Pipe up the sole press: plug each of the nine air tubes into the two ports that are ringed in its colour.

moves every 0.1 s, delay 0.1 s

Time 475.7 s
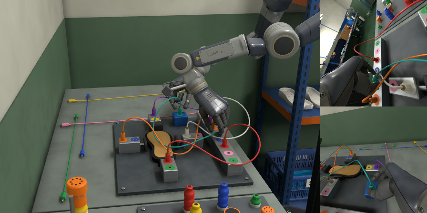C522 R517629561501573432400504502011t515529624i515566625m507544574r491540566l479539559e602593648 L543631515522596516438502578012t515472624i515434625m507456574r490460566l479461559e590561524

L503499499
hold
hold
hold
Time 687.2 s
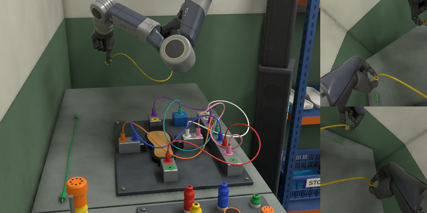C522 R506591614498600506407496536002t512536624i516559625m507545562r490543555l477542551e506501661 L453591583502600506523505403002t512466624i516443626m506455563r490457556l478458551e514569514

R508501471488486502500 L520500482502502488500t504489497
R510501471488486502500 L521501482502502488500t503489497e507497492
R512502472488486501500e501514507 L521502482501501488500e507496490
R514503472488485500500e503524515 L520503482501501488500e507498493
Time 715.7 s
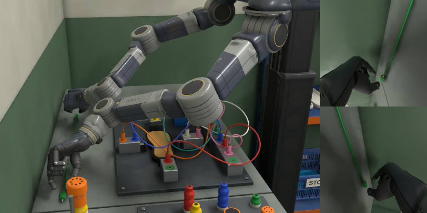C522 R418640576481564575402490484011t515529625i515565626m507544574r490540566l478539559e485579608 L437640452505564423598510515012t514472625i515434625m506457574r490460566l478461560e525583457

hold
R501508500499501500500t500502500i500498500 L501509500t501496499i500503499
R501516501e501506489 L502518501t501489497i501510497m500500498r500500498l500500498
R501516501 L502518501t501495499i501504499m500499500r500499500l501500500
R501511500 L501511501t501489497i501510497m500500498r500500498l501499498
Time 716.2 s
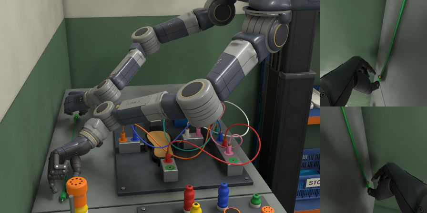C522 R418644576482564574402490485009t515530625i515564626m507544574r490540566l478539559e486580607 L437644452505564423598510515006t515468624i515438624m506457574r490460565l478461559e525585458

R501506501 L501505501t502484494i503516494m500500497r500500497l501500497
L502504500500501500500t504483494i503518493r500500497
Rt505499500 Lt504486495i503516494m500500497r500500497l500500498
L501503501t504490497i502513496m500500497r500500497l500500498
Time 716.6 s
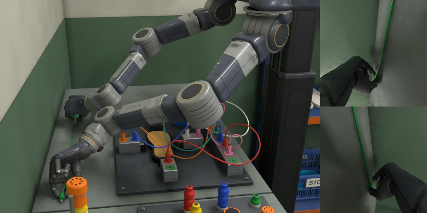C522 R418646576482564575402489485007t511532624i515564626m507544574r490540566l478539559e486581605 L437646452504564423598511514000t513463622i516440624m507456570r490460562l479461556e525586459

R501502501t505504500i500495500 Lt505492498i502511497m500500497l501499498
Rt504504501i500494500 Lt505491497i502513496m500500497r500500497l501499498
Ri501494500 Lm500500497r500499497l500499498
Rt504506500i501493499 Lt505489497i502514495m500500497l500500498
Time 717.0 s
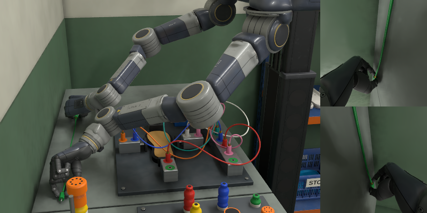C522 R418646576482564575402490485005t511532624i515561626m507544574r490540566l478539559e486581605 L437646452504563423598511513000t513463622i516440624m507456567r490460560l479460554e525587459

Rt504507500i501495500
Rt504507498i501493498 Lm500499498r500499499l500499499
Rt504512496i502487495m500500498r500500498l501501498
Rt505518493i503481492m500500497r500500497
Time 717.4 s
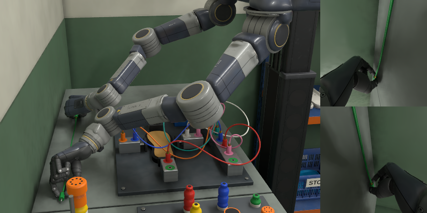C522 R418646576482564575402489485002t511534625i515559627m507544574r490540566l478539559e486581605 L437646452504563423599511513000t513463623i516440624m507456564r490459557l479460552e525587459

Ri504480492l501501497 Lt506489496r499499499l500499499
R501501501m500500497r500500497 L502502500
R502500501m500500497r500500497l500500498 L502501500
R502500500m500500497l500500498 L501499500
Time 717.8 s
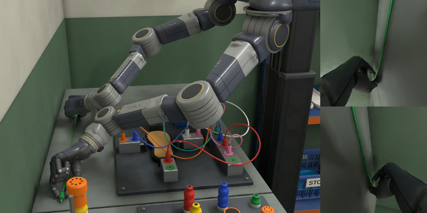C522 R418646576481564575402489485000t512536624i517558626m507544571r490540563l479540556e486581606 L437646452504563423599511513001t513463623i516440624m507455563r490458556l478458551e525587459

R502498499m500500497r500500497l500500498 L501497501e498496499
R502493499 L501492502e497494498
R502486498m500500497r500501497l500501498 L501486503t504491498i502511497r500499500
R502480498t504512497i499486495m500500497l500501498 L501480503
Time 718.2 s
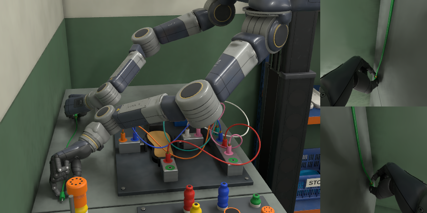C522 R418644576482564574402490485000t512536624i519558626m507544567r490540559l479540554e485580607 L437644453504564423599510513001t517464623i516441624m507455563r490458556l478458551e525584458

R502479498t504508498i498490497m500500497r500501498l500501498 L502478504t500489497
R501486498m500501498r500501499 L501485503t500487496i502512496
hold
Rr500502499
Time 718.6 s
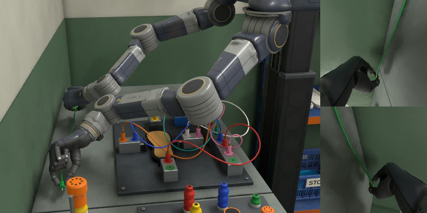C522 R418637575482564574402490485002t513534625i516558626m507544563r490541557l478541552e484577608 L437637454504564423599510514001t518464624i516441625m507455563r490457556l478458551e525583456

Lt500487496i502514495
L502501500t500485495i502516494
R502504501t501511497i502489496 L502508499t500484494i502517493
R502507501 L502516498t500483493i503517493
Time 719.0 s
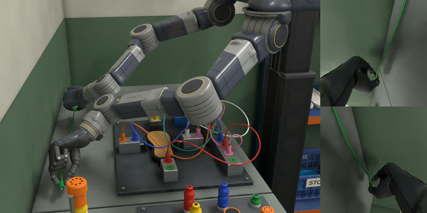C522 R418637575482564574402490485002t514534625i516558626m507545563r490543556l478541551e484577608 L437638454504564423599510514001t517464624i516441625m507455563r490457556l478458551e525583457

R501506501 L501518499
L501515500500499501500t500483494
L501509500
L501502501
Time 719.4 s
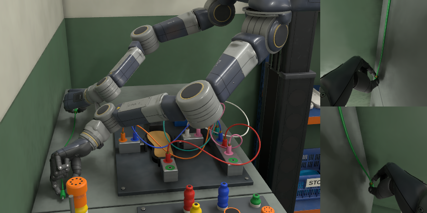C522 R418640575482564574402490485002t513534625i516558626m507545563r490543556l478541551e485579607 L437645453504564423598511514001t517464624i516442625m507455563r490457556l478458551e525586459

hold
hold
hold
hold
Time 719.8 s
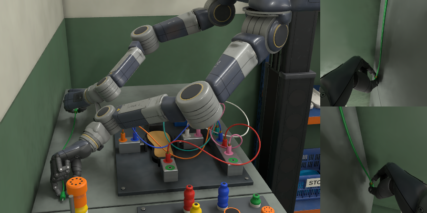C522 R418640575482564574402490485002t513534625i516558626m507545563r490543556l478541551e485579607 L437646453504564423598511514001t515464624i516442625m507455563r490457556l478458551e525586459

Lt501491497i501509497
Lt501500500i500501500
R501499500 Lt500502500i500499500
Lt500503500i500498500
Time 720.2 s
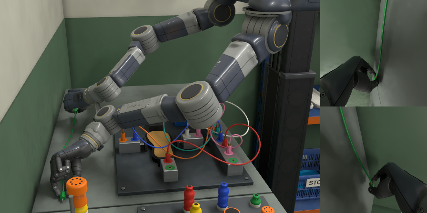C522 R418640575482564574402490485002t513534625i516558626m507545563r490543556l478541551e485579607 L437646453504564423598511514002t515465624i516440625m507455563r490457556l478458551e525586459

Rt500511497 Lt500504500i500497500
Lt501507500i500495500m500500502r500501502l500501501
Lt501508500i500494500m500501505r500500504l501503503
Lt501508501i500497500m500501504r500502506l500501504
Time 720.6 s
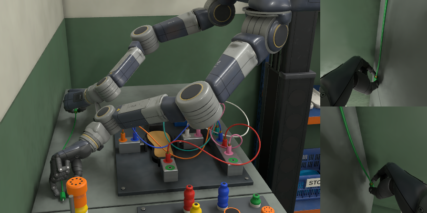C522 R418640575482564574402490485002t512534625i516558626m507545563r490543556l478541551e485579607 L437646453504564423598511514009t514469624i516436625m507455564r490458557l478459551e525586459

Lt501506501i499499500m499501507r500501503l500501503
Lm499500506r500503504l500501506
Lt502503501m500500502r500502503
Lm500500502r500501503
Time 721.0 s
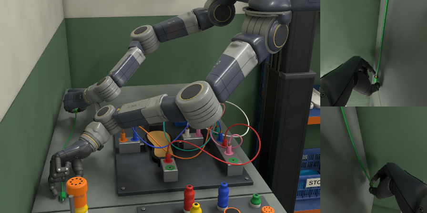C522 R418640575482564574402490485002t511534625i516558626m507545563r490543556l478541551e485579607 L437646453504564423598511514014t514474624i515433625m506457572r490460563l478461557e525586459

Rt503511497 L501496500t503502501m500500502r500500502e498495500
R501498501 L501490500
R501497501 L501485500t501500500r500499501
R501497501 L501483500t499497499
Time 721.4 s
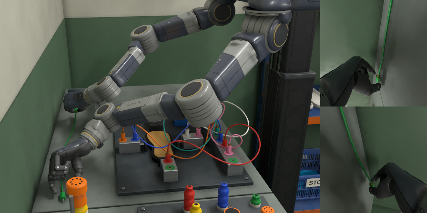C522 R418639575482564574402490485002t511534625i516558626m507545563r490543556l478541551e485578607 L437643453504564423598511514016t516476625i515433625m506457573r490460565l478461559e525585459

L501486501
Lt499498500l501500500
R501499500 L501498500
hold
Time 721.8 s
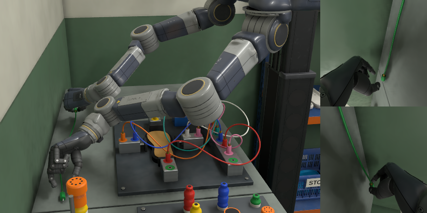C522 R418639575482564574402490485002t512534625i516558626m507545563r490543556l478541551e485578607 L437639453504564423598511514014t515474624i515433625m506457573r490460566l479461559e525583457

hold
hold
L500502501500496500500t500498499i500501500
L498506500500493500500t500494498i501504499
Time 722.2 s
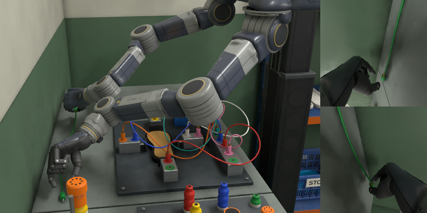C522 R418639574482564574402490485002t512534625i516558626m507545563r490543556l478541551e485578607 L437639453505564423598511515013t515474625i515433625m506457573r490460566l479461559e525583457

L498507500500491499500t500496500i500502500
L499507500500492499500t500497500i500503500
L500508501500495500500t501491498i501509498m500500498r500500498l500499498
L501510501t500501500i500501500m500500501r500500501l500499500
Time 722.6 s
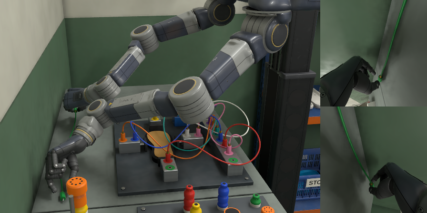C522 R418639575482564574402490485002t512534625i516558626m507545563r490543556l478541551e485578607 L436643452515564424596510527007t515469624i515436625m506457573r490460566l479461559e521585463

L501510501t500496499i500503499m500499500r500501500
L501509500t500492498i501507498m500499498r500500498l500500498
R501499501 Lt501488497i502511497m500500497
Lt504488496i502512496m500500497r500500497
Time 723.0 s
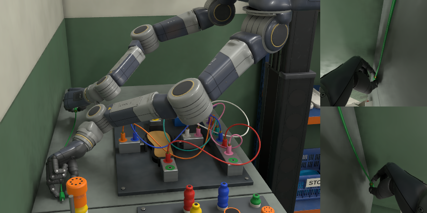C522 R418639575482564574402490485002t512534625i516558626m507545563r490543556l478541551e485578607 L436646453515564424596510528001t513464623i516440624m506456571r490460564l479460557e520587466

Lt504491498i502511497m500500497r500500497l501499498
Lt504495499i501507498m500500497l501499498
Lm500500497r500500497l501499498
Lt504490497i501512496m500500497r500500497l500500498
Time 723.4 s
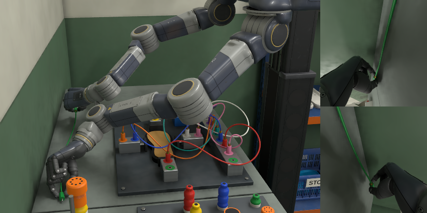C522 R418639575482564574402490485002t512534625i516558626m507545563r490543556l478541551e485578607 L436646453515564424596510528001t513464623i516440625m506456568r490460561l479460555e520587466

Lt505488496i502513495m500500497l500500498
Rt503512497 Lt505487496i502514495m500500497r500499497l500500498
L502500500m500500497l500499498
L502499500
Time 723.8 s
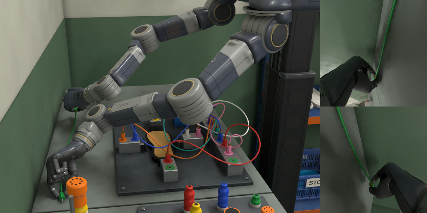C522 R418639575482564574402490485002t512534625i516558626m507545563r490543556l478541551e485578607 L436646453515564424596510528000t513464623i516441624m507456565r490459558l479459552e520587466

L501496501
L501491502m500499499r500499499
L501485502t503489497i502511497e496492497
L501480503t502494499i501505499r499499499l500500499
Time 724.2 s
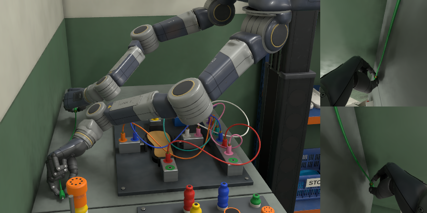C522 R418639575482564574402490485002t512534625i516558626m507545563r490543556l478541551e485578607 L436644453515564425596510528001t515464623i516441624m507455563r490459556l478459551e520586465

L500479504t501496499i501504499r499499500
L500486503m500500501
Ll500500501
Lt500494498i500506498
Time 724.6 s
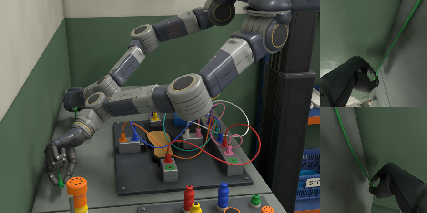C522 R418639575482564574402490485002t512534625i516558626m507545563r490543556l478541551e485578607 L436637454515564425596510527002t516465624i516440625m507455563r490458556l478459551e520583463

hold
hold
hold
L502509501
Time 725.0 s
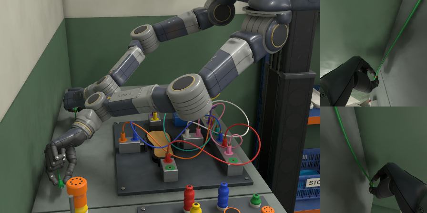C522 R418639575482564574402490485002t512534625i516558626m507545563r490543556l478541551e485578607 L436637454515564425596510528002t515465624i516440625m507455563r490458557l478458552e520583463

L501518501
L501518501
L501513500
L501509501
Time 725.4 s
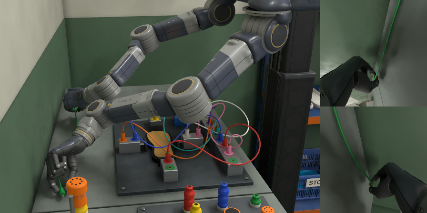C522 R418639575482564574402490485002t512534625i516558626m507545563r490543556l478541551e485578607 L436644454515564425596510528002t515465624i516440625m507455563r490458557l478458552e520585465

L501505501
hold
Lt502493498i501507498l501500500
Lt502492498i501509498
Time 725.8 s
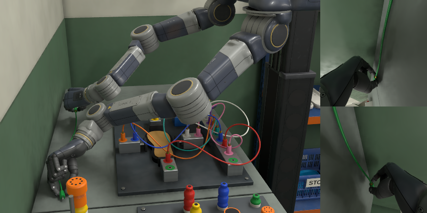C522 R418639575482564574402490485002t512534625i516558626m507545563r490543556l478541551e485578607 L436646454515564424596510527002t514464623i516440625m507455563r490458557l478458552e519587466

Lt503490497i502511497
hold
Lt503491498i501509497r500499499l500500499
L501502500t503493498i501507497m500500499
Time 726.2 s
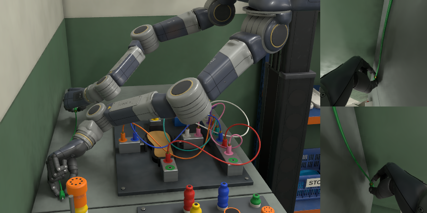C522 R418639575482564574402490485002t512534625i516558626m507545563r490543556l478541551e485578607 L436646454515564424596510527001t514464623i516440625m507455563r490457557l478458551e519587466

L502503499t503495499i501506498
L502504498t503496499i500504499m500500501r500500501l501500501
Lt504497499m500500502r500501502l501501502
Lt504498500i500504499m500501503r500501503
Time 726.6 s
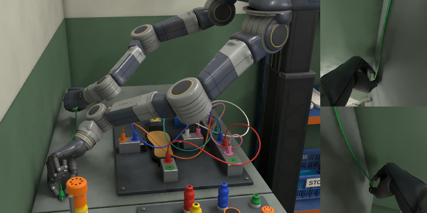C522 R419639575482564574402490485002t512534625i516558626m507545563r490543556l478541551e485578607 L436646454515564424596510527002t512464623i516439625m507455563r490457556l478458551e519587466

Lt504499500i500503499m500501503l501501502
Lt505499500m500501503r500501502l500501502
Lm500500503r500501502
Rt504512496i501491497 Ll500500502
Lt505498500i500505499m500500502r500500502
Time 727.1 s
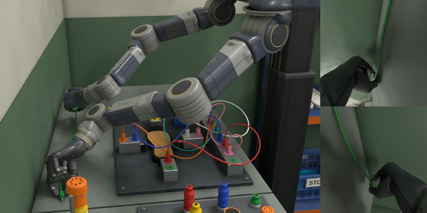C522 R418639575482564574402490485002t512534625i516558626m507545563r490543556l478541551e485578607 L436646454515564424596510527002t512464623i515439625m507456567r490459560l478460554e519587466

Lt506492498i502510497r500500501
Lt506487496i502515495m500500498r500500498l501500499
Lt507485495i503516494l501499498
Lm500500497
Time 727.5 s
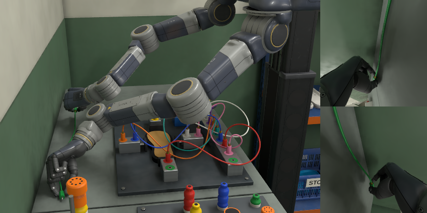C522 R418639575482564574402490485002t513535624i516559626m507545563r490543556l478541551e485578607 L436646454515564424596510527001t512464623i516440625m507456568r490459561l478460555e519587466

L502502499m500500497r500499497l500499498
L502500499l500500498
Rt502511497i502489497 L502498499m500499498l500499498
L502495499
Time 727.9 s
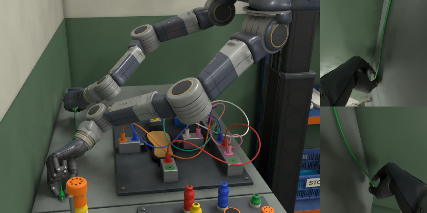C522 R418639575482564574402490485002t513535624i516559626m507545563r490543556l478541551e485578607 L436646454515564424596510527000t514464623i516441625m507456564r490458557l478459552e520587466

L502490500
L501485501t503491498i501510497m500499499r500499499e497492497
L501481502t501495499i500505499e497490496
L501480502e498491496
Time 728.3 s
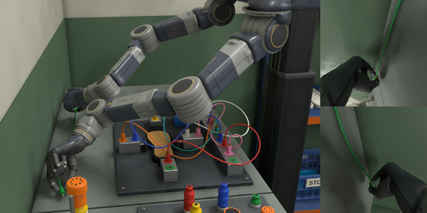C522 R418639575482564574402490485002t513535624i516558626m507545563r490543556l478541551e485578607 L436642454515564425596510527002t517465624i516441625m507455563r490457556l478458551e520585464

L501487501t500494498m499500500
Lt500493498i501507498m499501501
L501499500
hold
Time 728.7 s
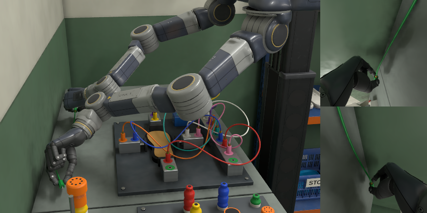C522 R418639575482564574402490485002t513535624i516558626m507545563r490543556l478541551e485578607 L436638454515564425596510527002t517465624i516440625m506455563r490457556l478458551e520582463

R501496501 L501495501
R501477501 L501477501t500492498i501508497
R501456500e492478508 L501457501m500499499
R502446500e492473510 L503448503
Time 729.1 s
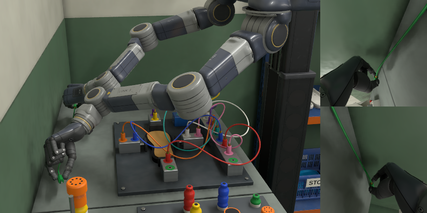C522 R418632575482564574402490485002t513535624i516558626m507545563r490543556l478541551e484576609 L436631454515564425596510527002t516465624i516441625m506456564r490457556l478458551e520581462

R504446500t501511497e494473510 L505448505
R506448499497498499500t501512496i502488496e495474512 L508449509503501501500t500490497i501509497
R509451497494496498500t501511497i501489496e498476519 L512451514506503501500t500491498i501508498
R512459497490493498500t502512497i501488496e501482526 L517459519510505501500t500491497i501509497
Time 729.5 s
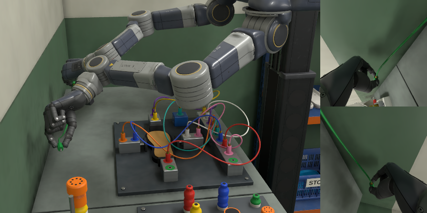C522 R420609574480567572402490483002t512535624i517558626m507545563r490543556l478541551e481564614 L438609457513567427596510526002t516465624i516441625m506455563r490457556l478458551e520572456

R514468497487490497500 L519469521513506502500t501489496i502511496
R515477497486489495500t503514495i502487495 L519478521514507502500t501487495i502513495
R514483496486489495500t503512496i502488496l500501499 L519483521515507502500t501485495i502514495
R513487496487489495500t503514495i502486495 L519487521515507501500t502483494i503516494e513503490
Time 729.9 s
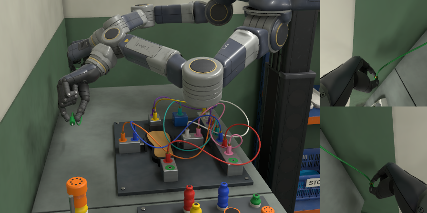C522 R426597571475580554405491470001t511535624i516558626m507545563r490543556l478541551e482559627 L445597467504580440598509518002t515465624i516441625m506455563r490457556l478458551e526569450

R513490496487489494500t503511497i502489497r499500499 L518489520514507500500t501489497i502510497e512504491
R513491497487488493500 L518491520514507500500t501487496i502512496e512507493
R513492497487488492500 L519493521515507500500t501489497i501511497e512510495
R513493496487489492500 L519493522515507500500t501492498i501508498e512510495
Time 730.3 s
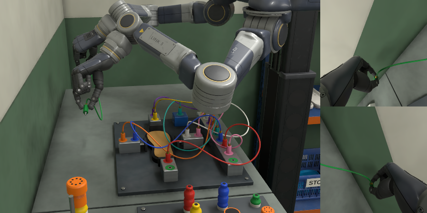C522 R431593569476591533411493455002t511535624i516558626m507545563r489543556l478542550e486561638 L453593477497591459599507509002t515464624i516441625m506455563r490457556l478458551e532571446

R513495496488489492500 L519494521515507499500e511512497
R512495496488489491500 L518495520515508499500e510513499
R512496496488489491500 L518496520515508498500i501508497
R512497496489489490500 L518497520514507498500
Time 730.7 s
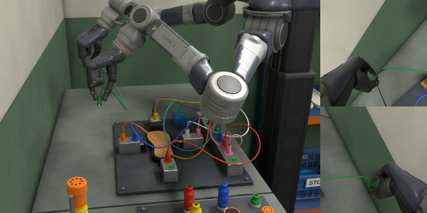C522 R437591566485598512419495442002t511535624i516558626m507545563r489543556l478542550e490565645 L460591487494598481600506499002t515465624i516441625m506455563r490457556l478458551e537576445

R512497496489489490500 L518497521514507498500
R512497496489489490500e506509505 L518498521515507497500
R512498496490489489500 L518498521515507497500
R512499496491488488500 L518498520514508497500
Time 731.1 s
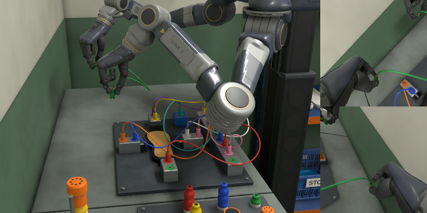C522 R442590564499600495429496429002t511535624i516558626m507545563r489543556l478542550e494570649 L468590497496600504599504489002t515465624i516441625m506455563r490457556l478458551e541583445

R511499495491488488500 L518499520514508496500
R511499494491489488500 L517500520514507496500
R512500495492489488500 L517500521514507496500
R512501495493489487500 L518500521514508495500e507514506
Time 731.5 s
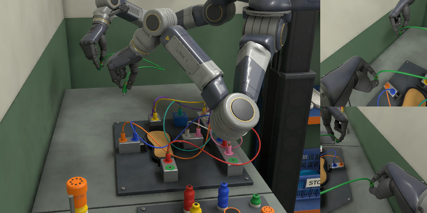C522 R448590561520597483442498418002t511535624i516558626m507545563r489543556l478542550e494575647 L475590507503597525598503479002t515465624i516441625m506455563r490457556l478458551e544590448

R512501495493489487500 L517501520514508494500e506513507
R511501494494488487500 L517502520514507494500e506515509
R511502494494488487500 L517503521514507494500
R511504493495489486500 L517503521513507494500
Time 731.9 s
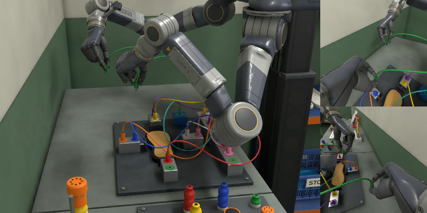C522 R453590558542589480457499409002t511535624i516558626m507545563r489543556l478542550e493577642 L483590517514589544595501468002t515465624i516441625m506455563r490457556l478458551e547596451

R512507494496489486500 L517506521513507494500
R512514494497491489500 L517515522511506495500
R512521494498494492500 L516521521508505496500
R508516496499497495500 L511514513504503498500
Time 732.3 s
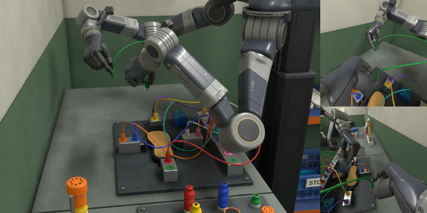C522 R459595555560578483471501404002t511535624i516558626m507545563r489543556l478542550e491580636 L490595527526578557591500459002t515465624i516441625m506455563r490457556l478458551e552605458

hold
L501500500t501491497
R501499500500500501500
hold
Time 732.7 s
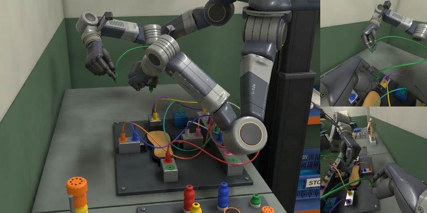C522 R460597555563576483473501404002t511535624i516558626m507545563r489543556l478542550e491582634 L492597529528577558590500457002t515465624i516441625m506455563r490457556l478458551e554609461

hold
hold
L502500500
L502501500
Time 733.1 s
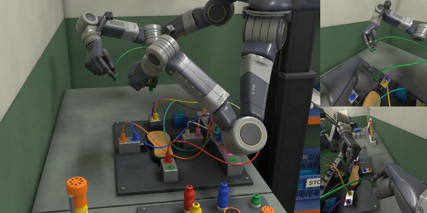C522 R460597555562576483473501404002t511535624i516558626m507545563r489543556l478542550e491582634 L492597529528577558590500457002t515465624i516441625m506455563r490457556l478458551e554609461

Rt504511497
hold
hold
hold
